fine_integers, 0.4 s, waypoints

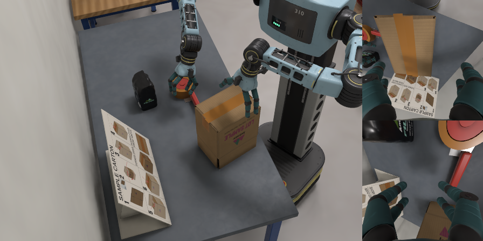R 425 -294 931, 41 3 -91, -86 35 -37, 59, tips 18 -38 131, 19 38 131, -19 38 131, -19 -38 131. L 441 26 1119, 17 -16 -97, 23 97 -12, 112, tips 19 78 124, 19 -77 125, -19 -78 124, -19 77 125. Base. Camera 1220 618 2192, -41 -49 -77, -70 71 -7
42454,-29434,93126,-15815,22687,-3055,5945,1840,-3790,13103,1857,3775,13104,-1857,3802,13099,-1857,-3822,13102,44069,2642,111950,3318,29282,-2081,11170,1896,7810,12393,1857,-7701,12483,-1857,-7838,12387,-1857,7746,12451,0,0,0

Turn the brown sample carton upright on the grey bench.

49757,-28235,96652,-15853,15773,-4837,6009,1841,-3778,13074,1857,3835,13066,-1857,3851,13077,-1857,-3841,13130,45543,9595,113235,4406,31156,-6748,10355,1896,5987,13157,1857,-5828,13117,-1857,-6074,13163,-1857,6008,13143,6,8,1
